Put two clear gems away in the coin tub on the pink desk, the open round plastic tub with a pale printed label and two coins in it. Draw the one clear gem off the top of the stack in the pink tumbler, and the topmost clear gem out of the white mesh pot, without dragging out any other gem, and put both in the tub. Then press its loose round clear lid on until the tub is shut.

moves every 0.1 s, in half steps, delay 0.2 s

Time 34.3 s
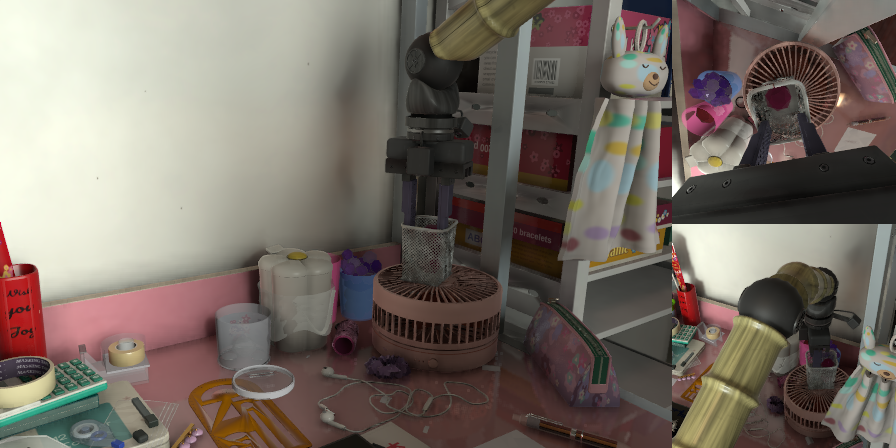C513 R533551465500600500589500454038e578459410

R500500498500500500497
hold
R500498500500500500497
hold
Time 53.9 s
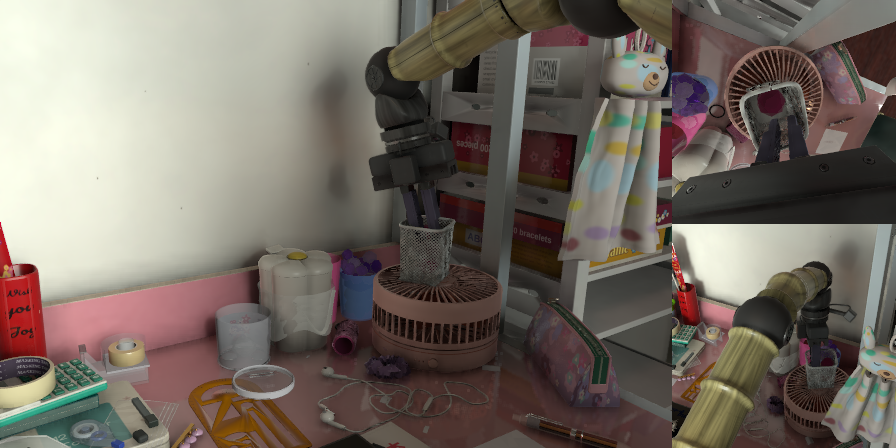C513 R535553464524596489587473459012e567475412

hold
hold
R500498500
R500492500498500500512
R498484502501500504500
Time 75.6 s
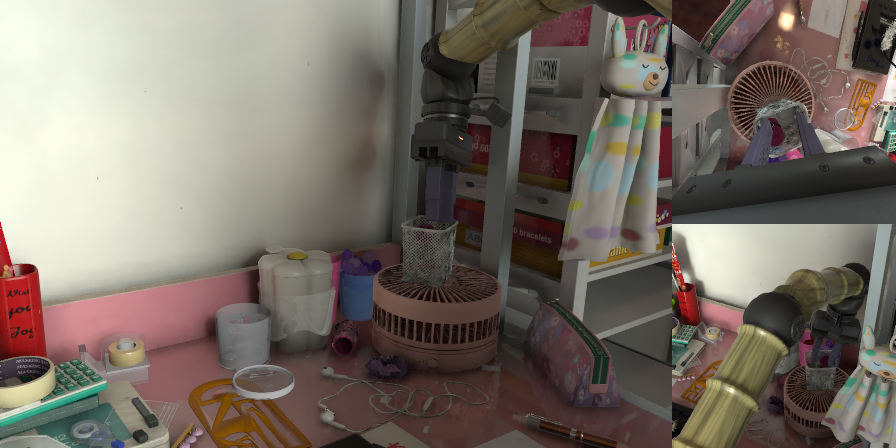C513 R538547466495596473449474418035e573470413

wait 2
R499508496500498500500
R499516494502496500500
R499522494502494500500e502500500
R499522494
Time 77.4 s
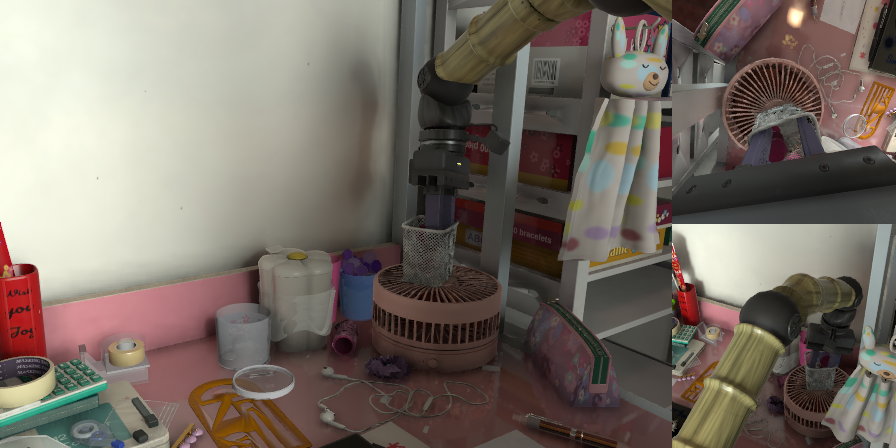C513 R538555465498598480451481415035e571469412

R501498504508500497500
R500498502506500497500
hold
hold
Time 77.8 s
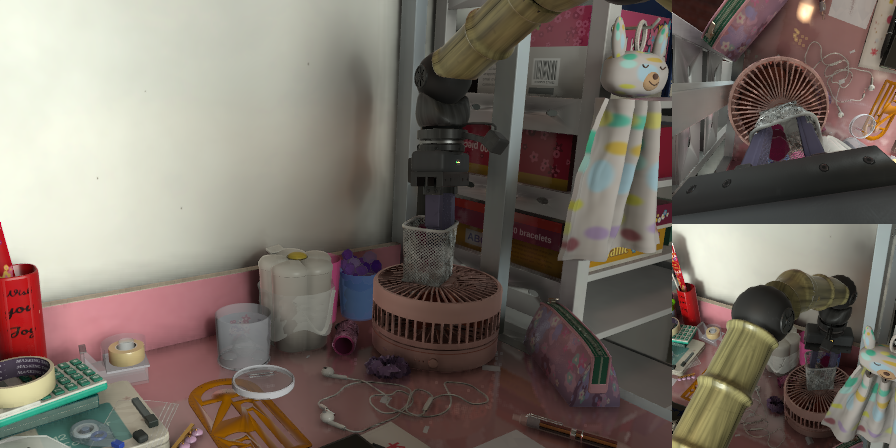C513 R539555466501599485450488414035e570467410

hold
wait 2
R502504500504496501500
R504508499508494501500
R502512500508494503500
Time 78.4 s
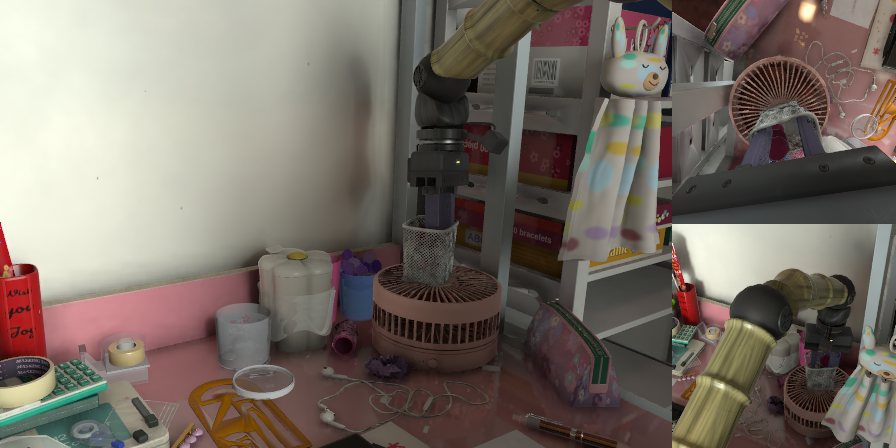C513 R539555466502599486450489414035e570466409

R500516498506494503500
R500518500505496503500
R500516500504498501503
R502514500502498502500
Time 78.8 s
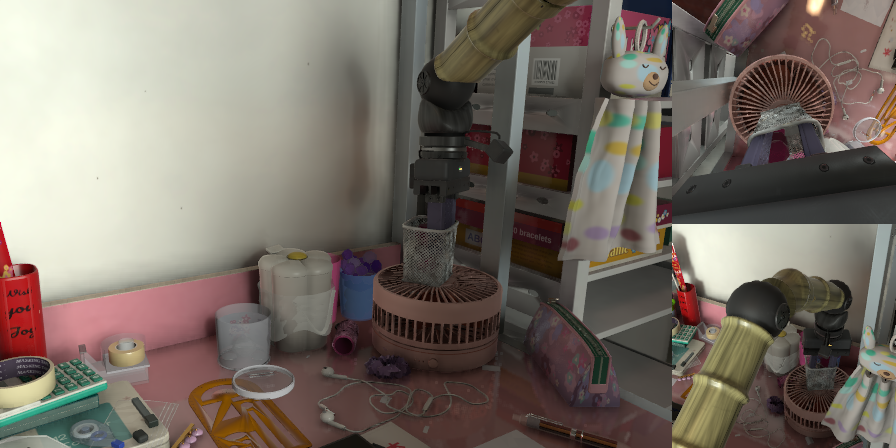C513 R539558466500600491455493411035e569464408

R502512498
R500512500
R500512500502500500500
R500510500
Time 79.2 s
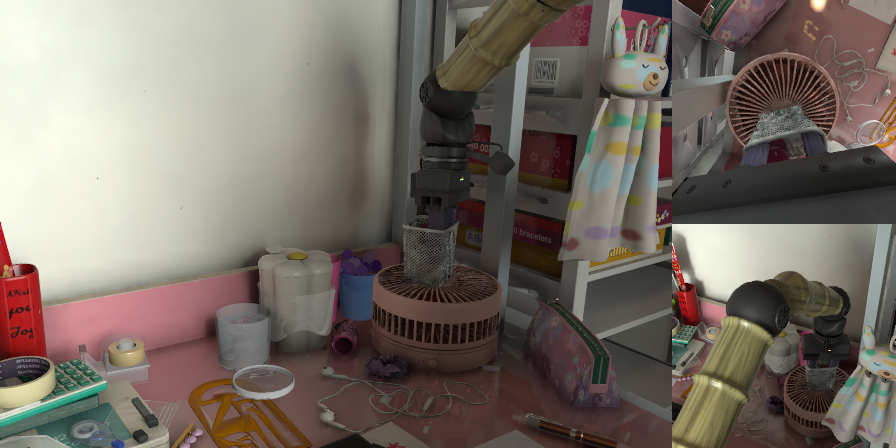C513 R539561466499600493456493411038e569465408

R502508498
R500506498
R500506500
hold
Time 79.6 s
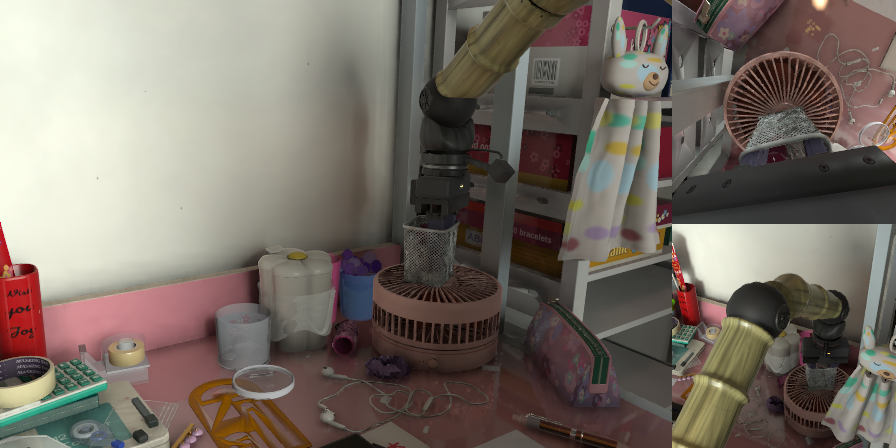C513 R539564465500600494456494410038e569466408

hold
hold
R500502500
R500504498
hold
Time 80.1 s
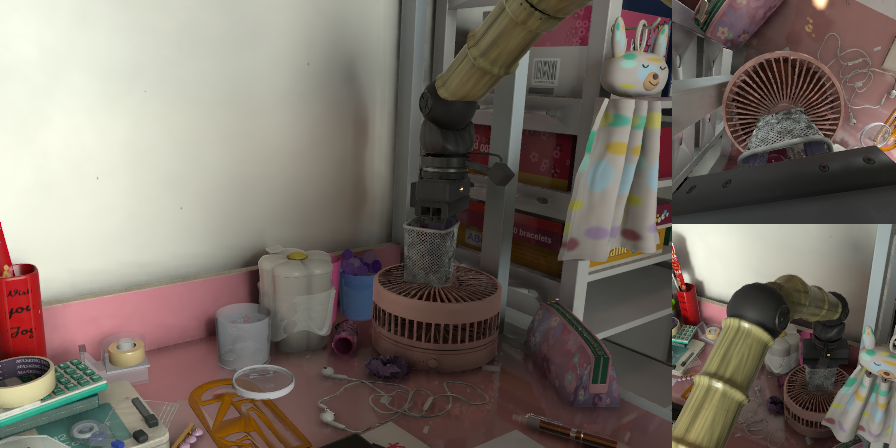C513 R539564466500600494456494410038e569466409

R500502498
hold
R500502498500500500497
hold
R498500500500500500497
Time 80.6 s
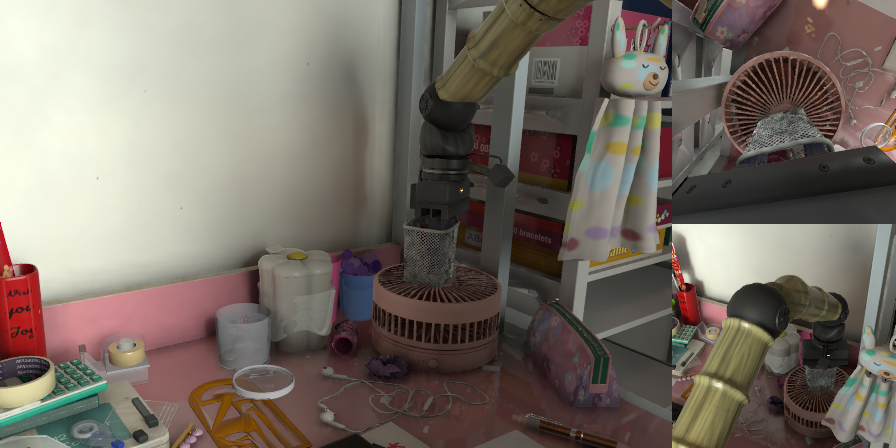C513 R539565465500600494456494411037e569466409

R500500500500500500497
R500500500
R500500500500500498497
hold
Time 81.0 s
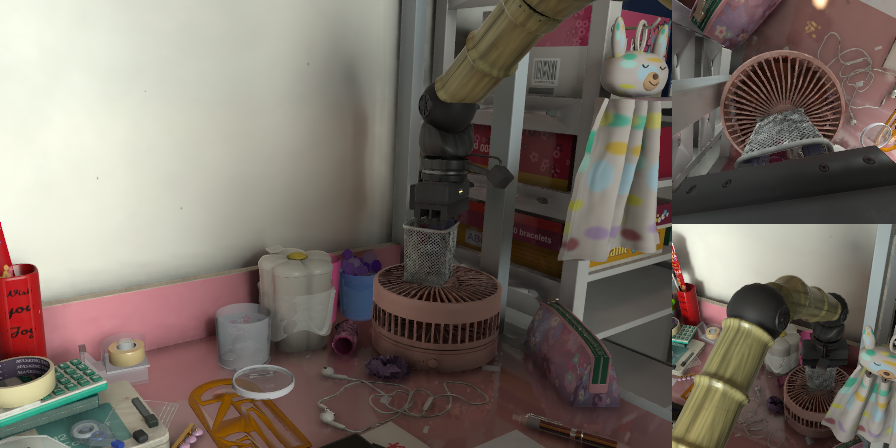C513 R539565465499600494456494411033e569466409

R500500500500500500500
hold
hold
R500500500500500500497
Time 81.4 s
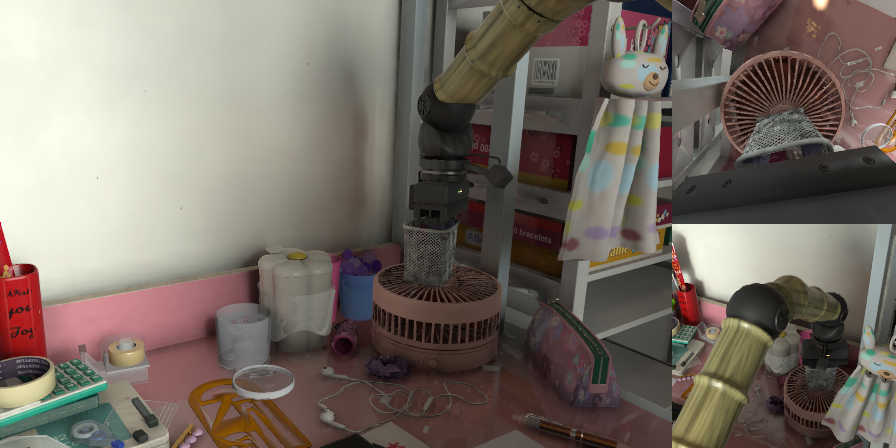C513 R539565465500600494456494411033e568466409

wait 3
R502496500502500500497
R502494502504500499497
R502488502504500501497
R502486502504500501497
R502482502502500502497
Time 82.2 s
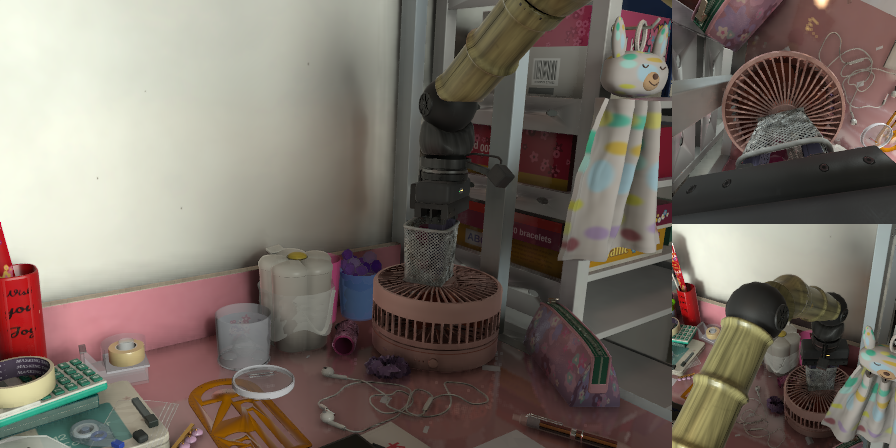C513 R539564466500600495456496410033e569465408

R500478500500500502497
R500476498501500504497
R500478498501500504497
R500476498501500506497
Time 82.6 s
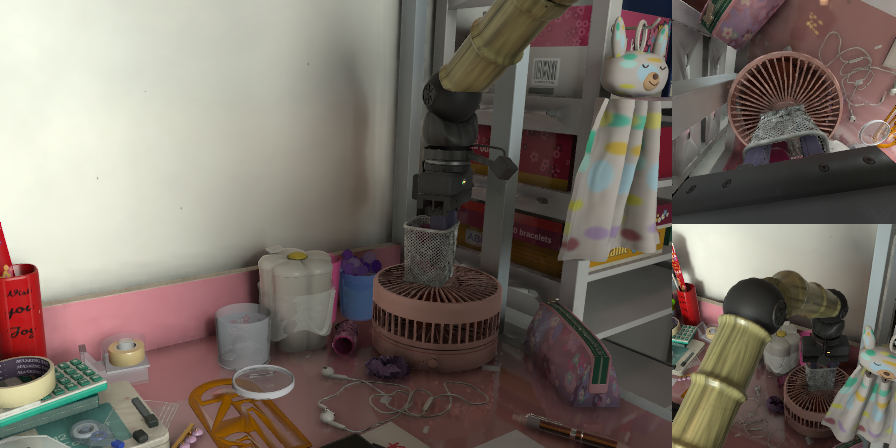C513 R539560466498600497456496410033e570461406

R498476498501500506497
R500476498501500504497
R500474498500500502497
R500470500500500502497
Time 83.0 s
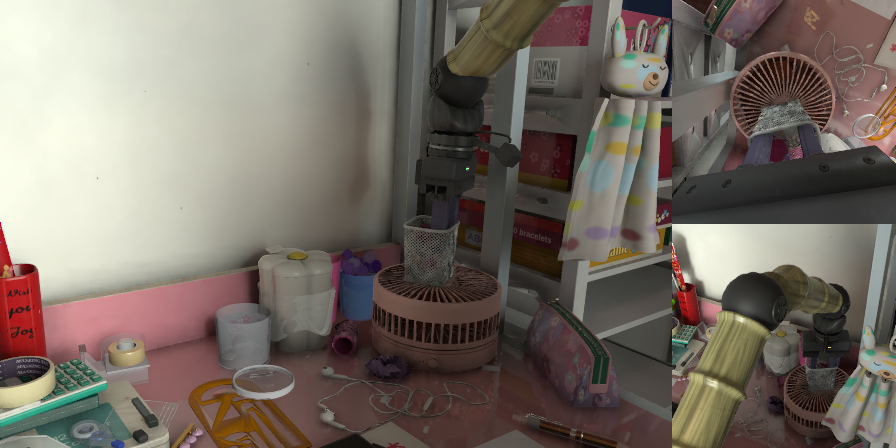C513 R539555465494600498456495410033e572458405

R500466500500500502497
R498464500500500500497
R498468500500500500497
R498476500500500500497
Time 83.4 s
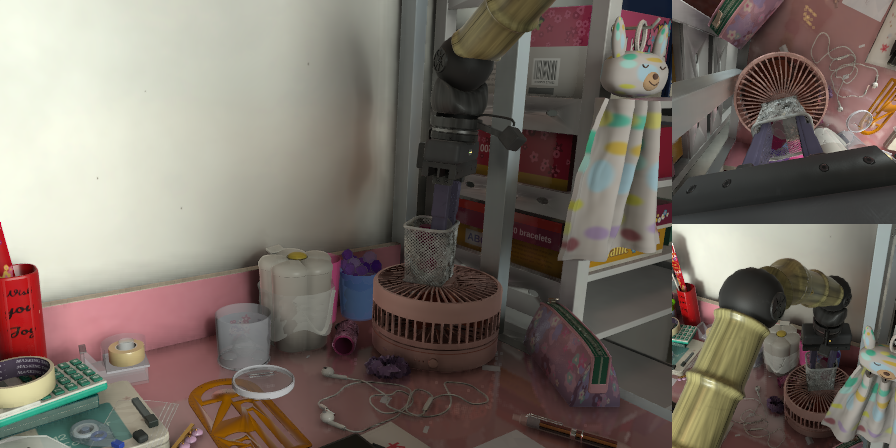C513 R539549465493600498456495410033e573454403

R500482500500500500497
R500490498500500500497
R498498500500500500497
R498500500500500500497
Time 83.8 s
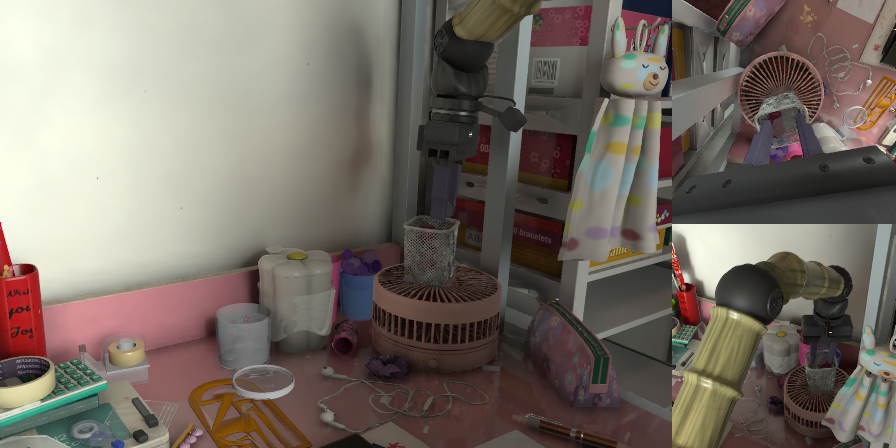C513 R539544465493600498456495410033e574452402

R500500500500500500497
R502498498500500500497
R500500500500500500497
R500500500500500500497
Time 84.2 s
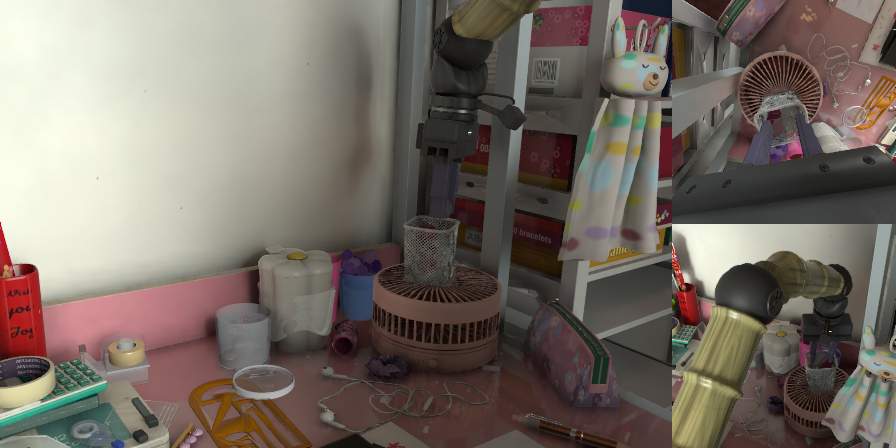C513 R539544465493600498456495410033e574453402

R500500500500500500497
R500498500500500500496
R500492498502494498500
R498488498503486495500
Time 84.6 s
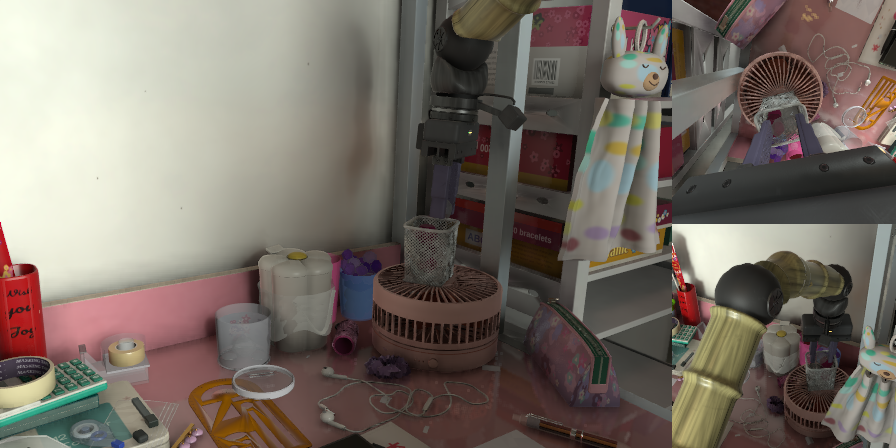C513 R539544465493600498456495410033e574453403

R495486497505478495500
R494486497505472495500
R493486495507468493500
R489486493509464491500
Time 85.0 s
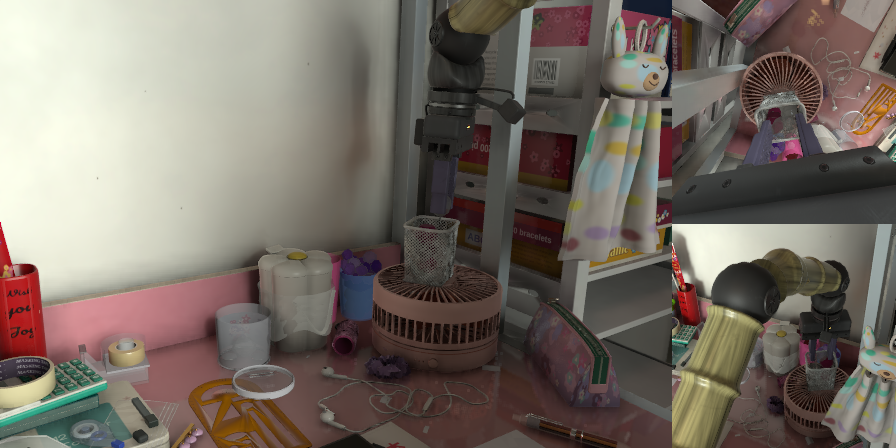C513 R538542465496600500467499406033e573451401

R485486490509464491500
R481488491509464493500
R476490489509464493500
R472492486507464491500
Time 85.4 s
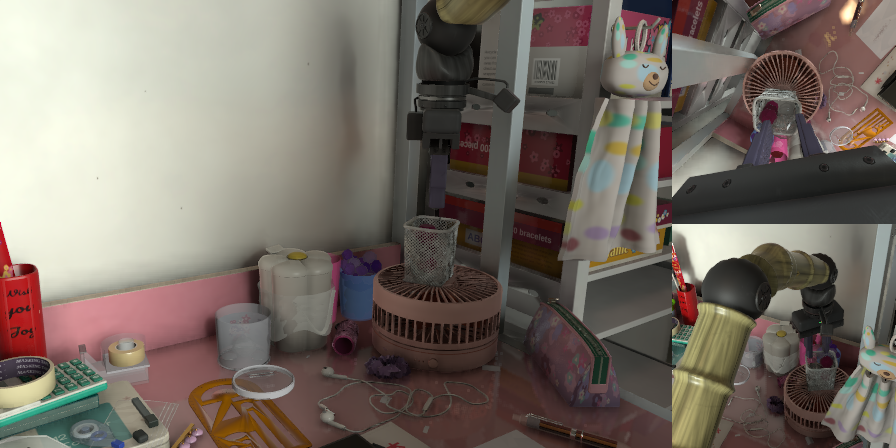C513 R535539463502600506493506400033e571450397

R465494483507464491500
R461498481509464491500
R457502480509464493500
R453504480509464493500
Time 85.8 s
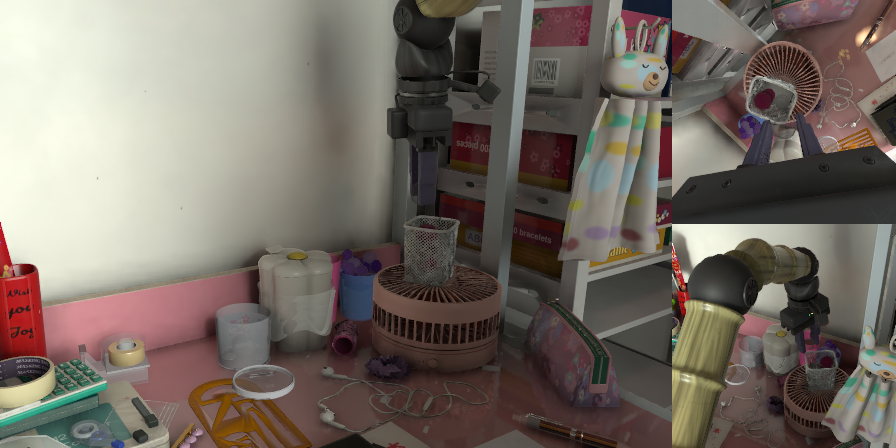C513 R530538461505599512517511402033e568449395

R449508481509464493500
R445510479509466493500
R442512478509464491500
R442514478509464491500
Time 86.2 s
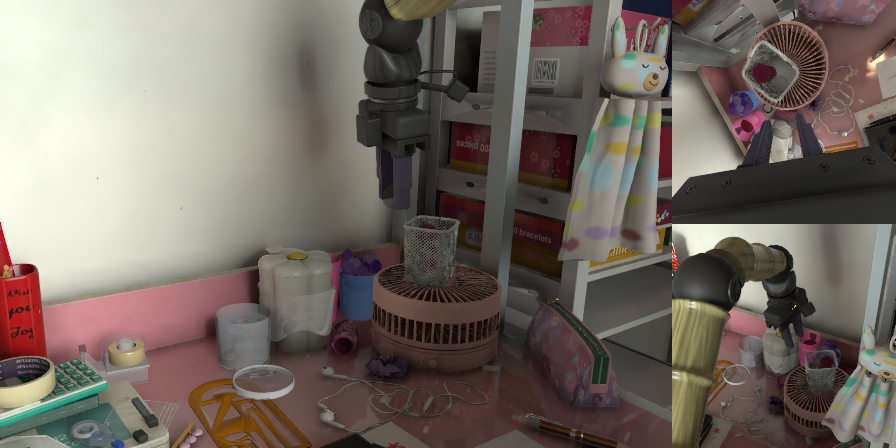C513 R518539456507597521546516413033e560451389

R441520480509464493500
R439522482507464493500
R439524484507464493500
R442526486509464493500
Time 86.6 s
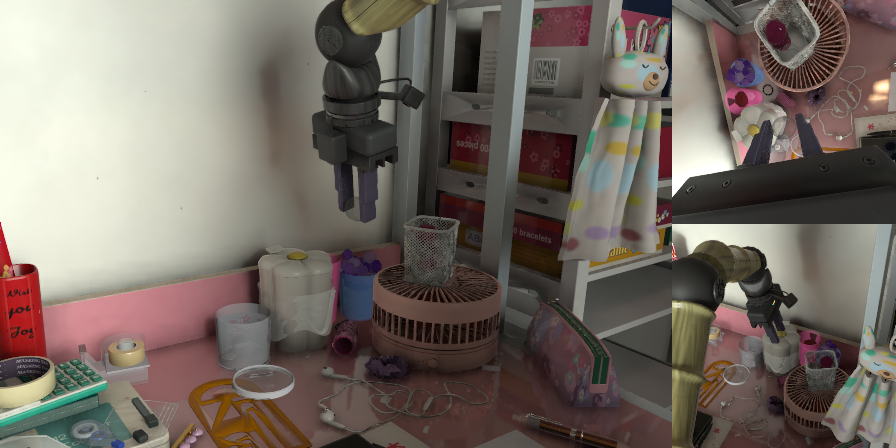C513 R505543452507595529569517429033e553457386

R444528486509464493500
R446528489509466493500
R448530491509464493500
R451532493509464491500
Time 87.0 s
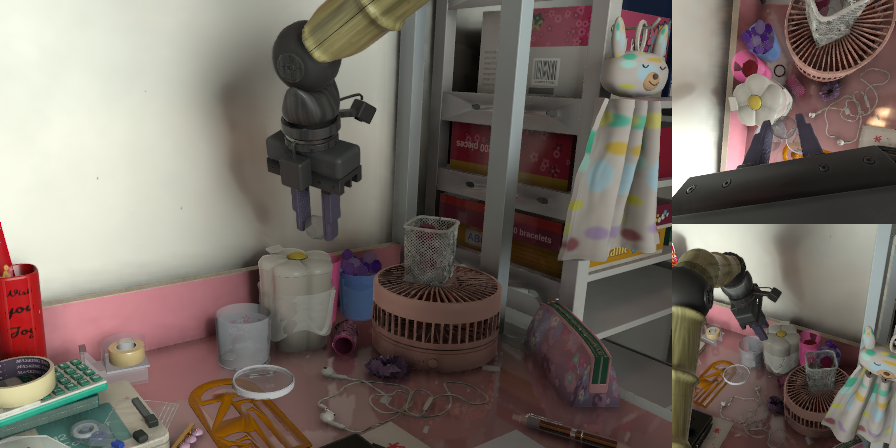C513 R492548449504593536586516451033e546464384

R455532494509464493500
R459532497509464493500
R464528501507464493500
R466528501507464493500
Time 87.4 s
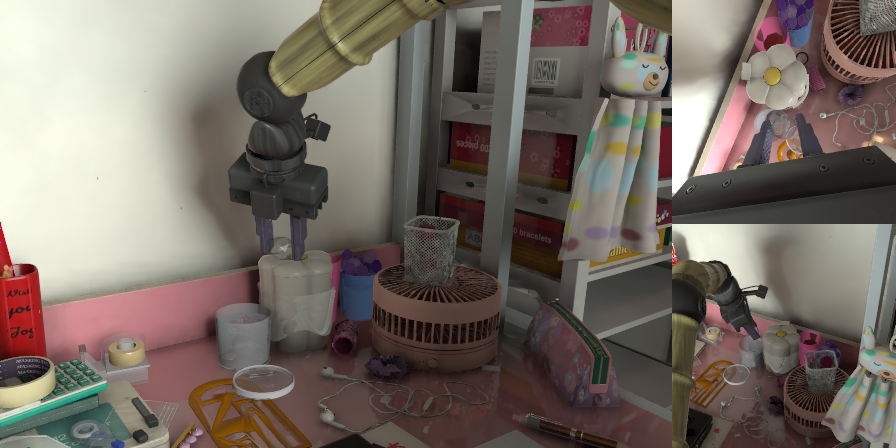C513 R483554448500591542596512474033e542470383

R472528502509464493500
R476528501509464493500e495520507
R480526503507466493500
R482522504507470493500
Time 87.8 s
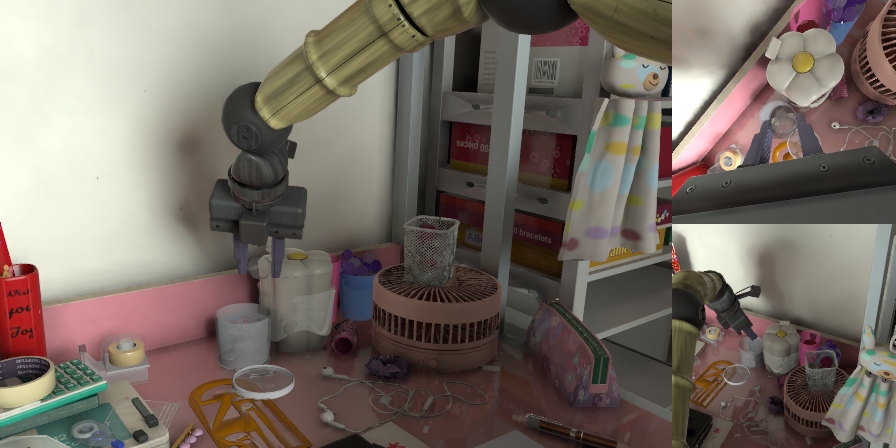C513 R475562449492588547600506505033e540478383

R484520504507476495500
R488518504505482495500
R496512503502490498500
hold
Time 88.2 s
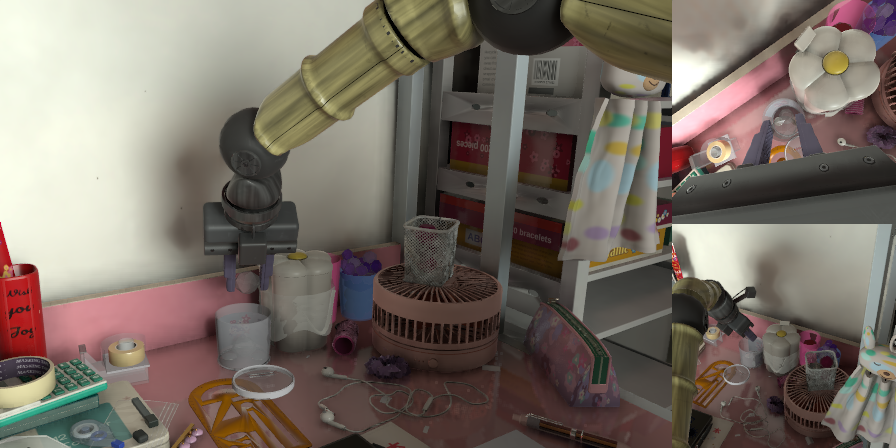C513 R471567449487586550597501525033e539481384

hold
hold
hold
R499512504
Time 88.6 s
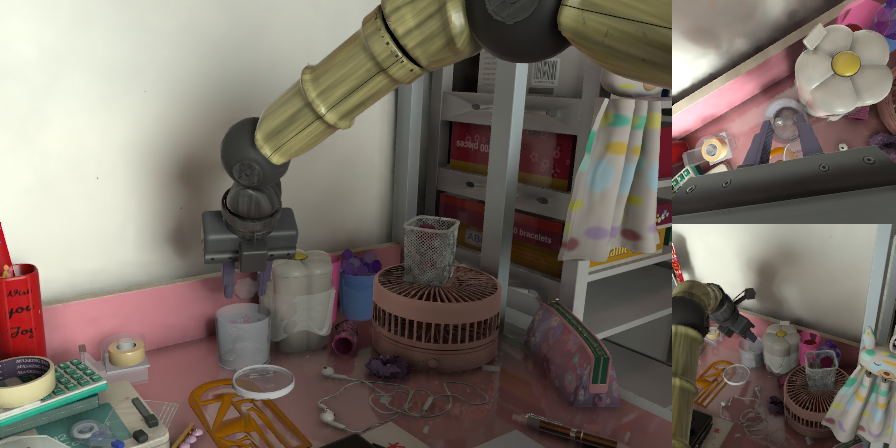C513 R471568450486586550596500528033e539481385

R497524506
R497532508
R497530508
R499530508
